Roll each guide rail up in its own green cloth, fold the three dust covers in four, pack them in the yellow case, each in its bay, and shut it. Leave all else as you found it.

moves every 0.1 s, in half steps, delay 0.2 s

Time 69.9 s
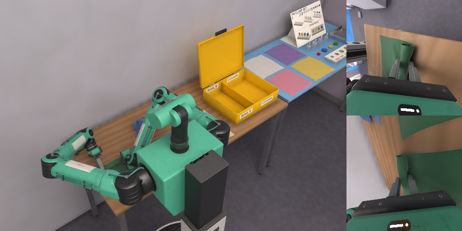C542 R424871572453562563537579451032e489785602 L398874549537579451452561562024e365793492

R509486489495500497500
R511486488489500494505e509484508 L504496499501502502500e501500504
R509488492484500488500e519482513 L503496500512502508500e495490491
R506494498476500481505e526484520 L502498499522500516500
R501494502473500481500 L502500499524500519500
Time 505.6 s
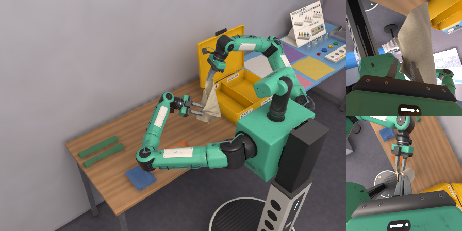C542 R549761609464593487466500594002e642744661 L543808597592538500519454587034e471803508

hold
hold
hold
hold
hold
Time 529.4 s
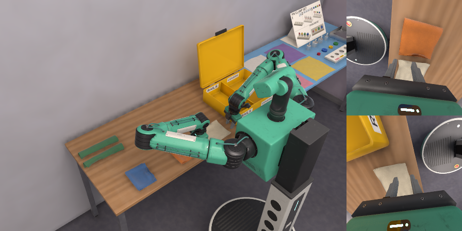C542 R586853618493599510546512412034e657771671 L531854578493599510441488579040e470772512

R473482500496518498500 L454468493496500498500
R472492495496522498500e471494494 L455472494496496498500e498484462
R469498495496528498497 L455474494496490498500
R468498494497530500500 L458478495497488497500
R467498489497530500500 L459480499497488497500
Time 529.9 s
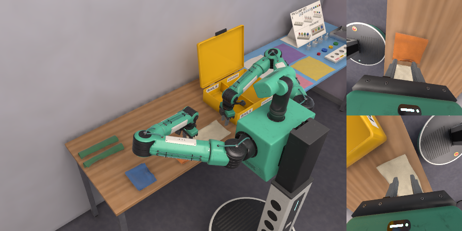C542 R578849618496600506527507404031e650769670 L518845576495600506438493578040e469768499

R463500488497530500500 L459480499496488498500
R461500486497528500500 L459482499497490500500
R461498483494528500500 L462484499499490498500
R460498482496530501500 L465484496497488497500
R461498483497530500500 L468486494497488497500
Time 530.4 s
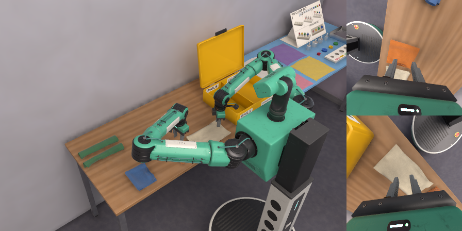C542 R567848615499600503499503400031e639771667 L506840576498600503429496571040e469767491

R461500483496530498500e457502485 L469488492497490497500
R461500483497530500500 L472488490497490500500
R463498482497530500500 L474488486497488500500e502494485
R464500484497530500500 L478490484499488498500
R466502485498530501500 L480490483500486500500
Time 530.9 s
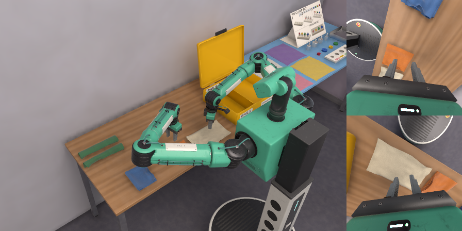C542 R555849610500600500470500405031e628772663 L497838573500600500422500562040e470767486

R464506484501530502500 L478492482500486500500
R464510484501530502500 L480492483500486500500
R464512484500532500500 L480492483498486501500
R466514482498532501500 L481492485498488501500
R466518482500530503500e466508479 L482494486500488500500
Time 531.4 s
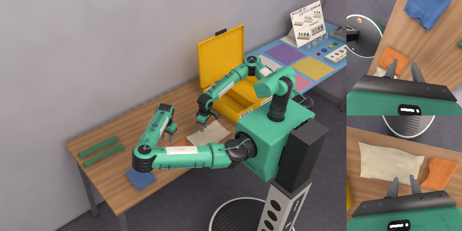C542 R543851605501600500440500420031e617775658 L490836568500600500414500551040e471768479

R466520482501530502500e463510476 L484494485500486500500e503500482
R464518481500532500500e463516476 L483494483500486500500
R469518482500530500500 L484496485500488500500
R485512489501516502500 L492500491500492500500
R497502497
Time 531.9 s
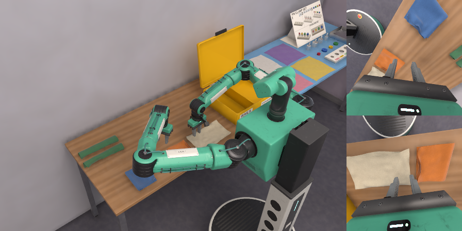C542 R534857601501600500421500439031e608778652 L485835564501600500409501541040e472769473

R503498500498500501500
hold
hold
hold
hold
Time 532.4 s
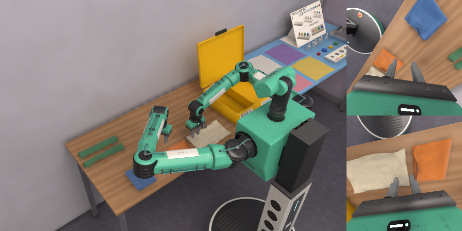C542 R534857600500600499420500440031e607779652 L485835564501600500408501539040e472769473

L504496499
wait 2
L503498500
hold
R503514500502500499500
R503540500505500496500
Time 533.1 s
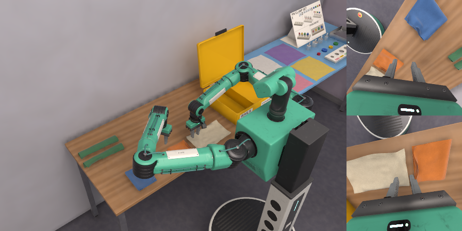C542 R534857600500600499420500440031e607779652 L485835564501600500408501539040e472769473

R501554502505500496500
R503552503505500496500
R504542502505500496500
R504532499
R504526499e496514495
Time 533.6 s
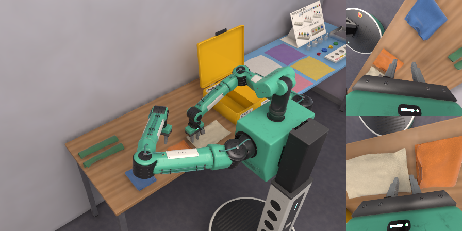C542 R534870601504600503420506440031e604786649 L485835564501600500408501539040e472769473

R503520500e497510497
R500510500e497508497
R502504499e499502498
hold
hold
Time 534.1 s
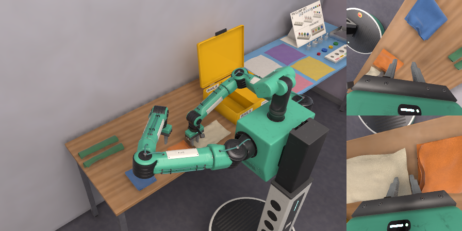C542 R534875601505600504420506440031e603788648 L485835564501600500408501539040e472769473

hold
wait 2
R503500500
R503502500
R503504500
R503504500
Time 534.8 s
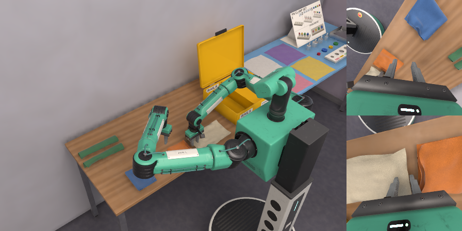C542 R534876601505600504420506440031e603788648 L485835564501600500408501539040e472769473

R502504499
R502504499
hold
R503504500500500500494
hold
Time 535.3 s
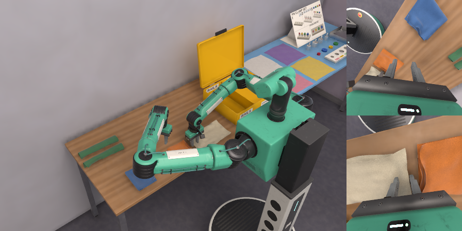C542 R534876601504600504420506440030e603789648 L485835564501600500408501539040e472769473

R507504502500500500490
hold
R508504503500500500493
R508504503
R508504503500502500495
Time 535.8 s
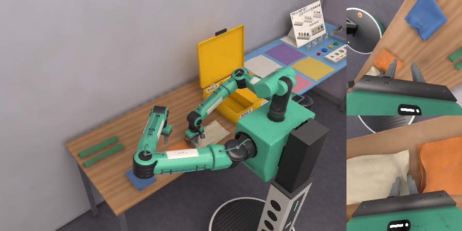C542 R534876601504600503420505440014e603789649 L485835564501600500408501539040e472769473

R508504503
R508504503500500500497
R508502503
R508504503500500500495
hold
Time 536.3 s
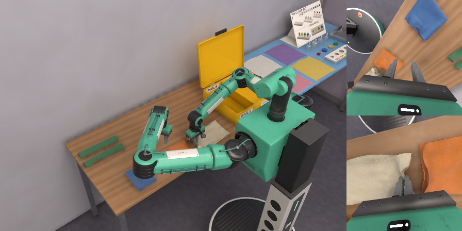C542 R535876602504600504420505440004e604788649 L485835564501600500408501539040e472769473

R507504505
hold
hold
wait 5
R504492499
R504480499
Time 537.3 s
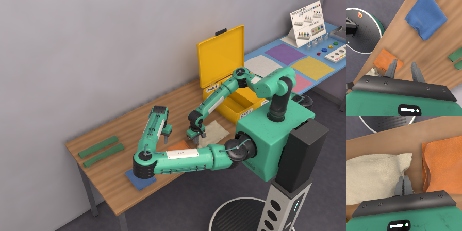C542 R536876602504600503420505440003e605788650 L485835564501600500408501539040e472769473

R500474497
R499476496
R496478493
R493478492
R489480491502500499500
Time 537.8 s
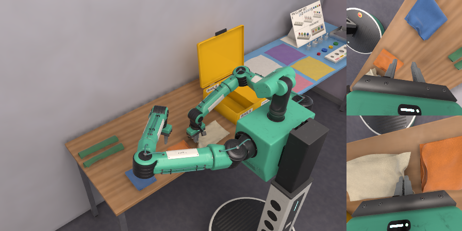C542 R535871601504600504420506440003e605785650 L485835564501600500408501539040e472769473

R488482489
R485484486
R482486486
R481488485500500500500
R481488482e475494477
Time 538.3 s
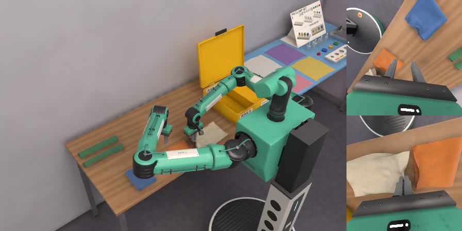C542 R531866598505600504420507440003e601784647 L485835564501600500408501539040e472769473

R478490482
R478492482
R487496488
hold
hold
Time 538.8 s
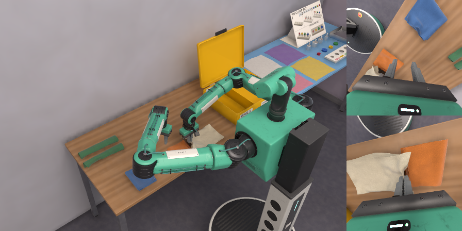C542 R525864594506600504420507440003e596783642 L485835564501600500408501539040e472769473

hold
hold
R511488504497500505500
R519480510492500509500
R522478516489500512500
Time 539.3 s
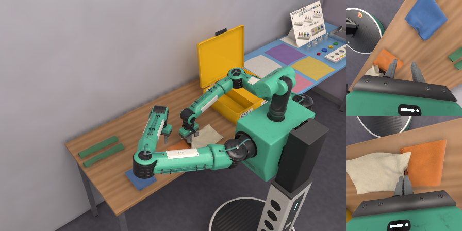C542 R525863594504600503420505440003e597783643 L485835564501600500408501539040e472769473

R520478514489500512500
R522480513491498514500
R522484513491498514500
R522486513489500512500
R523488514491500511500
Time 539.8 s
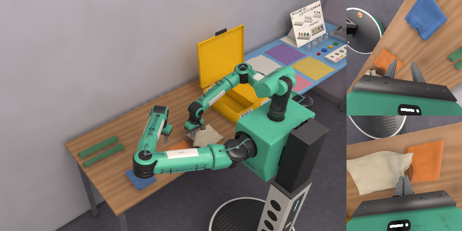C542 R531858599490599493421488440003e609782653 L485835564501600500408501539040e472769473

R525492516491500511500
R527494516491500511500
R527494516492500509500e547500526
R526492517492500509500e548502524
R527492519492500509500e550510523
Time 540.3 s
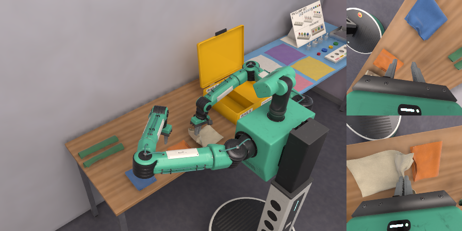C542 R537856603482597486423477441003e622783661 L485835564501600500408501539040e472769473

R529496517492500509500e551512522
R527496519492500509500
R527496519491500511500
R529500517492500509500
R529504517494500508500
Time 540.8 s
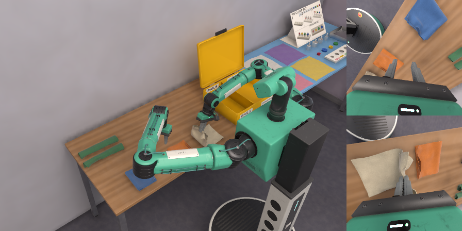C542 R544855608473594479425465443003e637786667 L485835564501600500408501539040e472769473

R529508517494500508500
R529512517494500508500
R529516517494500508500
R527518519494500508500
R526518517494500508500
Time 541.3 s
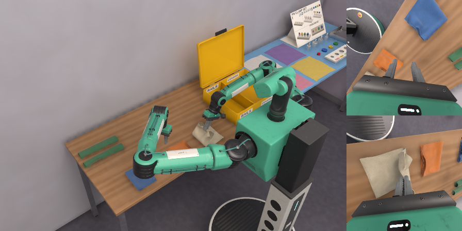C542 R552858613465590473428456446003e651791670 L485835564501600500408501539040e472769472

R525518516494500508500e544512504
R523518514494500508500
R522518513495500507500
R522518513497500505500
R520518514498500504500
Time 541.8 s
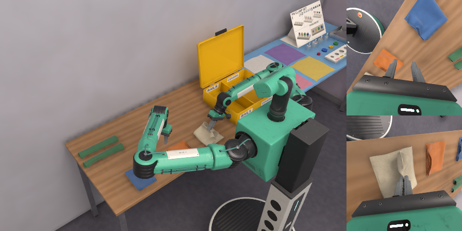C542 R558864618459586469432448448003e663795671 L485835564501600500408501539040e472769472

R521522511497500505500
R519522510
R516522510495500504500
R514520509495500504500
R510512505
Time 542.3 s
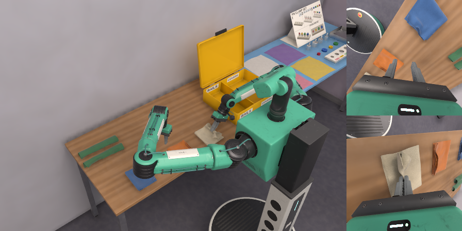C542 R562870621456583466434444450003e671800670 L485835564501600500408501539040e472769472

hold
R502500499
hold
hold
R502498499502500499510
R503498497505502496507
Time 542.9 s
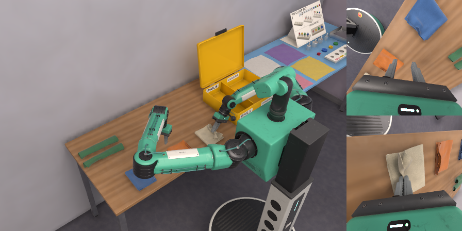C542 R563872622455582465434443450003e672801670 L485835564501600500408501539040e472769473

R504500499506502495500
R504500499508500493506
R504500499508500491500
R507500502509500486511
R507500505511500485500
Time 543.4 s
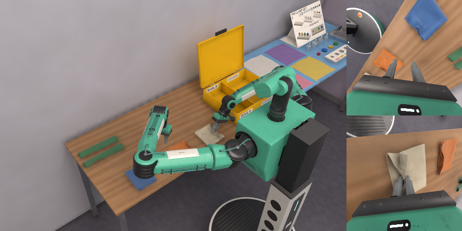C542 R564872622460587471431450448015e669799671 L485835564501600500408501539040e472769473

R508498503511500485506
R510498505511500485500e470478502
R511498506512500487509e469476501
R512498508514500482500
R515498508516500478510
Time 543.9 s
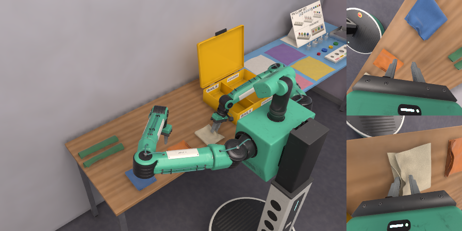C542 R566872623472594479425465444035e661794671 L485835564501600500408501539040e472769473

R515498511517500477500
R516496512518500478500
R512496508512500487500
hold
hold
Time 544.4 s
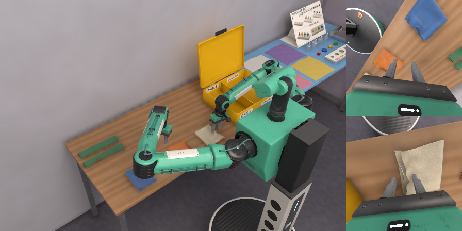C542 R569872626490599494421488440045e652788671 L485835564501600500408501539040e472769473

hold
hold
R502476499500500497500
R502456499503500495500
R499454496505500493500
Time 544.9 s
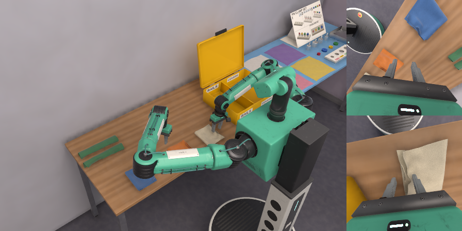C542 R569872626492599494420490440045e652787671 L485835564501600500408501539040e472769472

R498464494503500492500
R492472494505500493500e472478495
R488480489e469482492
R483484483503500497500
R477486480
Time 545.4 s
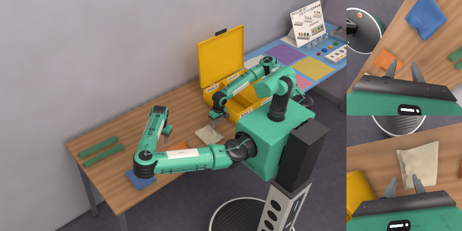C542 R568861625498600498420497440045e645781670 L485835564501600500408501539040e472769473

R468488475502500499500
R461490471502500496500
R457490466502500496500
R453492462503500497500
R447494458e430498469
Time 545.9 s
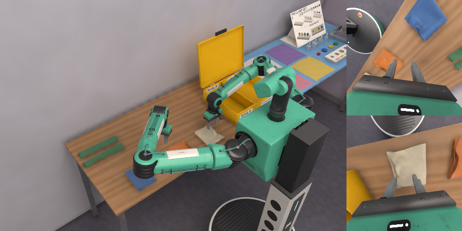C542 R558858618501600500420501440045e632780665 L485835564501600500408501539040e472769473

R449496460502500499500e435500469
R469496474e456504477
Re486500493 Le500496506
R503500500
hold
